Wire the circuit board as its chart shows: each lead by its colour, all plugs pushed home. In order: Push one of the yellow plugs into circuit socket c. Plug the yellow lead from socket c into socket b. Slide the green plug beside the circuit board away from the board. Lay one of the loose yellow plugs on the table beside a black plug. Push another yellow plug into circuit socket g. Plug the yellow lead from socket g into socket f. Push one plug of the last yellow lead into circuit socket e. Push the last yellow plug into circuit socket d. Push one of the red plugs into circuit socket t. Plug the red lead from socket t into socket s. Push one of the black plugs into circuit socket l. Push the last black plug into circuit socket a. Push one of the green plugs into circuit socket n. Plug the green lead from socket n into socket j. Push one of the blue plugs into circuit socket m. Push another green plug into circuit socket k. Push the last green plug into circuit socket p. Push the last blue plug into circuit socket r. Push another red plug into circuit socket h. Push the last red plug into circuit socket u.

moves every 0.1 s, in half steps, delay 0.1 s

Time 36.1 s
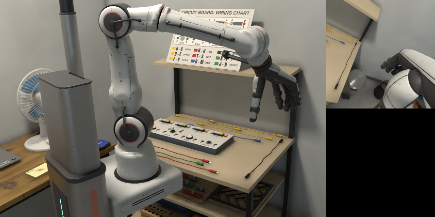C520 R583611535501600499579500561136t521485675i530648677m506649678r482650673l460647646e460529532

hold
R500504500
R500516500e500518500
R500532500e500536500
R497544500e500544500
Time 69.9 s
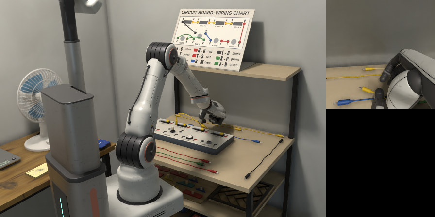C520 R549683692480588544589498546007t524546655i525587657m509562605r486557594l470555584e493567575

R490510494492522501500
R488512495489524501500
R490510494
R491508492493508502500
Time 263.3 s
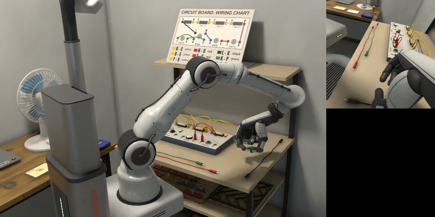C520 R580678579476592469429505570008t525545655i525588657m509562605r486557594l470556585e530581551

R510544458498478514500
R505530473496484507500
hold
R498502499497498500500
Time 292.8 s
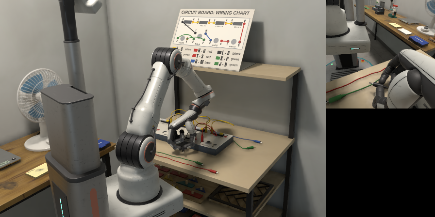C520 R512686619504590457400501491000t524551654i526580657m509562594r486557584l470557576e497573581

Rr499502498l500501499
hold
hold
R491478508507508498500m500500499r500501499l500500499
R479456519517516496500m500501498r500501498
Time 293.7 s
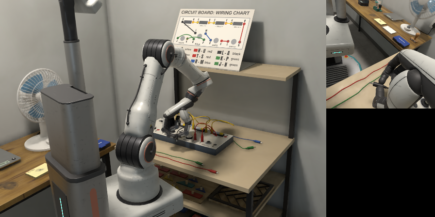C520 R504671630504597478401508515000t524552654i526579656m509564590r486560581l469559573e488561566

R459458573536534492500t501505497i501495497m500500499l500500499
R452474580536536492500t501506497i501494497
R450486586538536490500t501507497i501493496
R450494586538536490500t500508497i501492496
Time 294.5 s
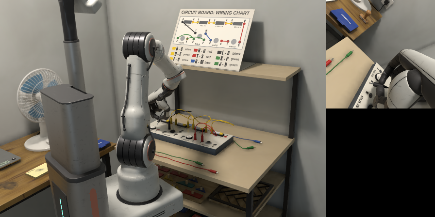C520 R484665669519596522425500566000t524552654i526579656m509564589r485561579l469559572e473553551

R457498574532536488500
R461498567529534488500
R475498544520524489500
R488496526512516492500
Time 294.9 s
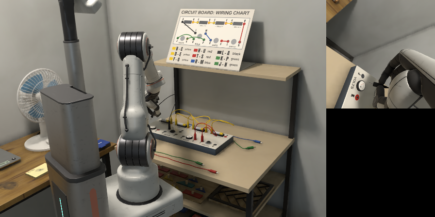C520 R478665684534589532443493582000t524552654i526579656m509564589r485561579l469559572e469553552

R494494519507512495500
R492494519507510495500
R492492522507510495500t501507498i501493497
R490490523507510495500t501504499i501496498m500500499
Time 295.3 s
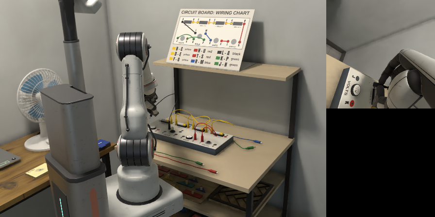C520 R477665689540586532450491586000t524552654i526579656m509564589r485561579l469559572e468554555

R492492522505512494500t501503499
R496496536503522490500i501496498m500500501
R503498558503536484500t501504498m500500501
R509504569501544480500t501505498i501495498
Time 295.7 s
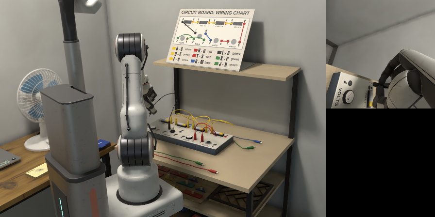C520 R477664697551582527465491593000t525552654i526579657m509564590r485561579l469559572e465557563

R518512565500546479500t501506498i501494497
R530522554497544479500t501507497i501493496
R539536544494540482500t501508497i501492496m500500499
R542540528495530485500t501508496
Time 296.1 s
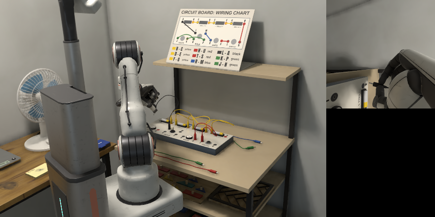C520 R484669708566575504496498600000t525552654i526579657m509564589r485561579l469559572e459568583

R538534517496522486500
R525520508499512489500i502491496
R510504503501504496500t501508497
hold
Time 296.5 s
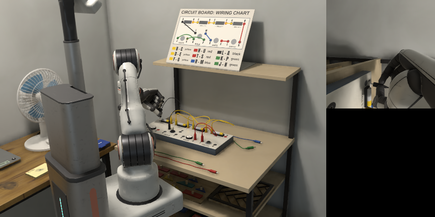C520 R489675710570571494507501600000t524553654i526579657m509564589r485561579l469559572e458574590

Rt501505498i501494497
Rt501503499i500496498
R501498498501500498500m500500501
R500498497r500500501
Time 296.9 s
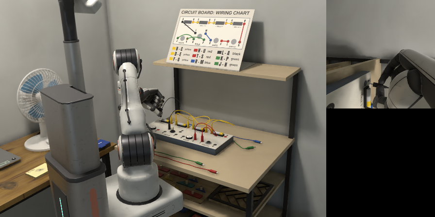C520 R489674710571571495507500600000t524552654i526579657m509564589r485561579l469559572e458574590

R492502493
R488504492
R492506493
R500506497
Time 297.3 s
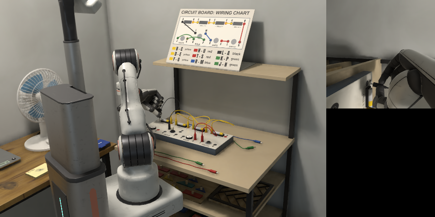C520 R488676709571570495507500600000t525552654i526579657m509564590r486561580l469559572e457574590

R506506500
R509504502
R512504505
R510504503
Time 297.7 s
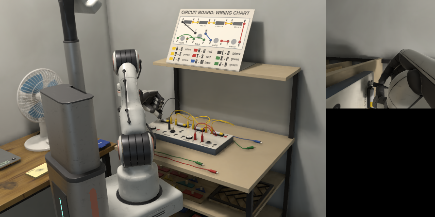C520 R489677710571570495507500600000t524552654i526579657m509564590r486561580l469559572e458575591

R500502497
R491498492
R487498494t501505498i501495497
R490502497t501504499i501496498
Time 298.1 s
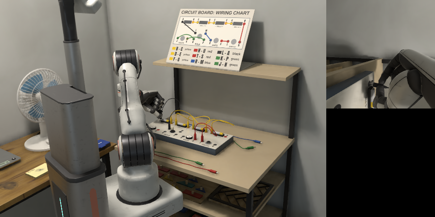C520 R488677709571571495507500600000t524552654i526579657m509564590r486561580l469559572e457575591

R494502498
R497502497
Rt501504498l501500501
Rt501505498i501495497
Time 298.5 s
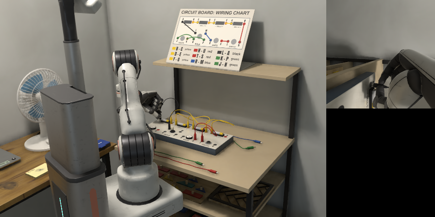C520 R487678709571570495507500600000t524552655i526579657m509564590r486561580l469559573e457575591

Rt501506498i501494497r500500499l501500500
Rt501507497
R501500498t502510496i502491495
R501504498t503516492i503485491m500500501r500500501l501500501
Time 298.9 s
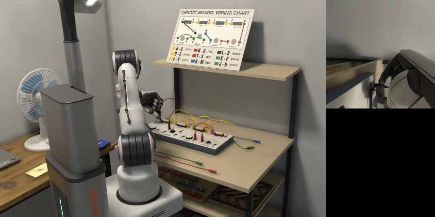C520 R487678709571571495507500600000t524553654i526579657m509564590r486561580l469559573e457576592

R501506498t503520490i504481488
Rr500500499l501500500
Rt503513494i503487493m500500499r500500499l500500499
Rt501503499i501497499
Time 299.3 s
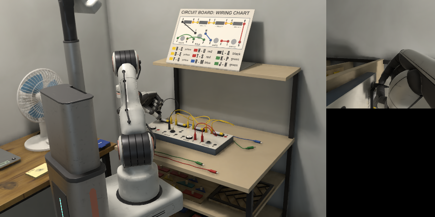C520 R487679709571571495507500600000t524553654i526579656m509564590r486561580l469559573e457576592

R503496497503500500500t500499500i500501500m500500499
R504488493513500498500t500498500i499502500m500500501l500500501
R504484493521500497500t501498500i500502500m500500501
R504486495523500498500t500498500i500502500
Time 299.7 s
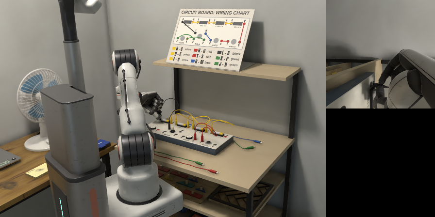C520 R488677709571570501507491599000t524551654i526581657m509564590r486561580l468559573e457574590

R503494497516500500500l501500500
Ri500502500m500500501r500499502l501499501
R500500497501500498500i499502500m500499507l501498505
Rm500500508r500497509
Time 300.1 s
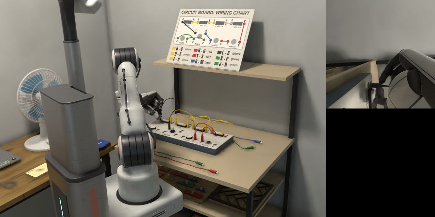C520 R488677709571570506507484598003t524549654i526583657m509563593r486560582l469558575e457573589

Rt500505500i500495500m500499513r500497512l501498510
hold
Rt500505500i500495500
Rt501504498i501495497m500500501r500501500l501500501
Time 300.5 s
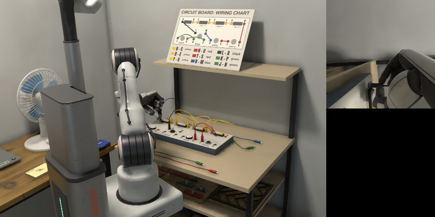C520 R488677709572570506507484598000t524552655i526581658m509562605r486557594l470556584e457573589

Rt502511494i503488493m500500496r500501496l501500497
Rt503518490i504482488r500500496
Rt503520489i504480488m500500495r500500496l501501496
R501504498i503481489m500500495r500500496l501501496
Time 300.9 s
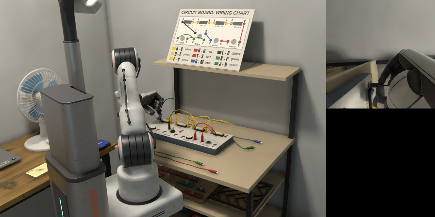C520 R488677709572570506507484599000t524553655i526579656m509562601r486557590l470556581e457573589

R500510500r500500496
R500514500m500500496r500501496l500501497
R501516498m500500496r499501496l500501497
R504516498
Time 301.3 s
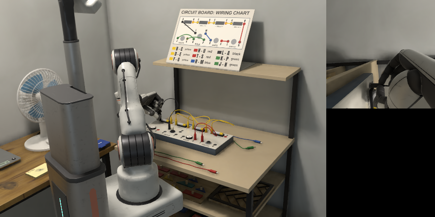C520 R488678709572570506507484599000t524553655i526579656m509562595r486558585l470558577e457574590

R504516498m500500496r499501496l500501497
R504516498m500500496l500501497
R504518498
Rm500502498r500502498l500501498
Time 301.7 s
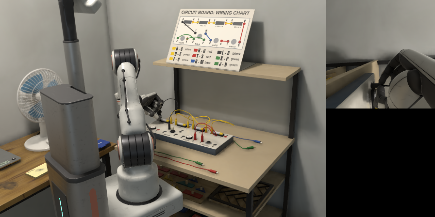C520 R488679709571570506507484598000t523553654i526579655m509562590r486559581l469559573e457574590

hold
hold
R505506497t503513494i502488494
R505498497t501503499i501497499m500499500
R504496498t500499500i500501500r500499500l500500501
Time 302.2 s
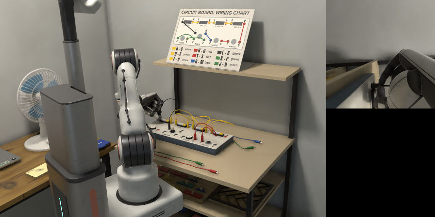C520 R488678709571570506507484599000t523553655i526579656m509564589r486560580l469560572e457574589

R503494497t499498500
R497484497i499502500
R489472498t500498500i500502500
R477458496t500495499i499506500m500499504r500499503l501498503
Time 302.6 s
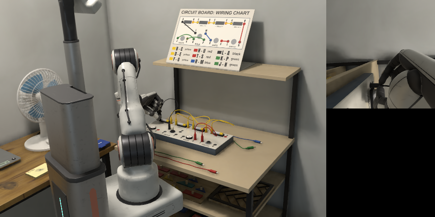C520 R487676709572570506507484598000t522551655i526581656m509563589r486559580l468560573e456573588

R474452496t501496500i499506501m500499508l501499504
R483466496t501497500m500499508r500498508l501497507
R494488498m499500509r500499506l500499505
Rt501499500i500501500m499500508l500500504
